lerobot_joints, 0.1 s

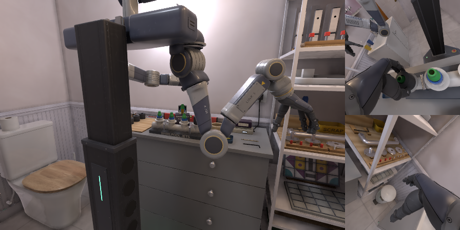R joints 103 29 -30 119 22 -105 1, 209 -566 187, 0 1 -100, 50 -87 -1, 96, tips 15 -12 123, 21 106 124, 4 106 125, -13 107 122, -28 104 102. L joints -15 77 -80 34 111 -94 -106, 444 -125 120, 0 -1 -100, 89 45 0, 45, tips 16 -17 124, 24 -77 125, 6 -77 125, -10 -42 56, -22 -42 51. Torso joints 681. Base. Camera -524 -485 388, 85 47 -24, 48 -88 -1
{"right_j1.pos": 103.2, "right_j2.pos": 28.7, "right_j3.pos": -29.8, "right_j4.pos": 118.6, "right_j5.pos": 21.9, "right_j6.pos": -105.1, "right_j7.pos": 1.2, "right_grip.pos": 100, "right_thumb_x.pos": 15.0, "right_thumb_y.pos": -12.0, "right_thumb_z.pos": 123.1, "right_index_x.pos": 21.1, "right_index_y.pos": 105.6, "right_index_z.pos": 124.2, "right_middle_x.pos": 4.0, "right_middle_y.pos": 106.3, "right_middle_z.pos": 125.3, "right_ring_x.pos": -12.5, "right_ring_y.pos": 106.7, "right_ring_z.pos": 121.6, "right_little_x.pos": -28.1, "right_little_y.pos": 104.4, "right_little_z.pos": 102.2, "left_j1.pos": -15.2, "left_j2.pos": 77.1, "left_j3.pos": -80.5, "left_j4.pos": 33.6, "left_j5.pos": 110.9, "left_j6.pos": -94.3, "left_j7.pos": -105.6, "left_grip.pos": 47, "left_thumb_x.pos": 15.8, "left_thumb_y.pos": -16.7, "left_thumb_z.pos": 124.2, "left_index_x.pos": 23.8, "left_index_y.pos": -76.8, "left_index_z.pos": 125.3, "left_middle_x.pos": 6.2, "left_middle_y.pos": -76.6, "left_middle_z.pos": 125.0, "left_ring_x.pos": -9.7, "left_ring_y.pos": -42.4, "left_ring_z.pos": 56.1, "left_little_x.pos": -22.0, "left_little_y.pos": -41.7, "left_little_z.pos": 50.8, "t1.pos": 680.6, "forward.pos": 0.0, "left.pos": 0.0, "turn_left.pos": 0.0}

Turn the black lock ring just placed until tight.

{"right_j1.pos": 103.3, "right_j2.pos": 28.4, "right_j3.pos": -29.9, "right_j4.pos": 118.7, "right_j5.pos": 21.7, "right_j6.pos": -105.0, "right_j7.pos": 1.1, "right_grip.pos": 100, "right_thumb_x.pos": 14.9, "right_thumb_y.pos": -12.0, "right_thumb_z.pos": 123.1, "right_index_x.pos": 21.1, "right_index_y.pos": 105.6, "right_index_z.pos": 124.3, "right_middle_x.pos": 3.9, "right_middle_y.pos": 106.3, "right_middle_z.pos": 125.3, "right_ring_x.pos": -12.6, "right_ring_y.pos": 106.7, "right_ring_z.pos": 121.6, "right_little_x.pos": -28.2, "right_little_y.pos": 104.3, "right_little_z.pos": 102.2, "left_j1.pos": -15.6, "left_j2.pos": 77.6, "left_j3.pos": -82.0, "left_j4.pos": 33.0, "left_j5.pos": 112.1, "left_j6.pos": -94.6, "left_j7.pos": -106.6, "left_grip.pos": 32, "left_thumb_x.pos": 15.4, "left_thumb_y.pos": -29.5, "left_thumb_z.pos": 122.4, "left_index_x.pos": 22.8, "left_index_y.pos": -68.7, "left_index_z.pos": 124.2, "left_middle_x.pos": 6.2, "left_middle_y.pos": -68.7, "left_middle_z.pos": 123.0, "left_ring_x.pos": -9.8, "left_ring_y.pos": -42.5, "left_ring_z.pos": 55.9, "left_little_x.pos": -21.6, "left_little_y.pos": -41.8, "left_little_z.pos": 50.7, "t1.pos": 681.9, "forward.pos": -0.2, "left.pos": 0.1, "turn_left.pos": 0.0}
